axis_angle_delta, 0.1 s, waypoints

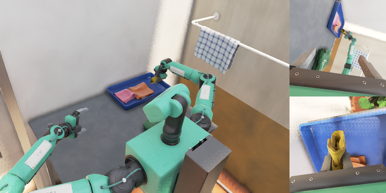R 727 -615 83, 41 -2 -91, -91 3 -41, 20. L 490 156 251, 33 -89 -31, 15 -27 95, 110. Base. Camera -314 552 1100, 55 -57 -61, -66 -74 9

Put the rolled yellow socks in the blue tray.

right position: 0.2 -0.1 -0.7; rotation: -0.43 0.06 0.90 0.4; gripper: 1.9
left position: 0.1 -0.1 0.0
base: 0.0 0.0 0.0
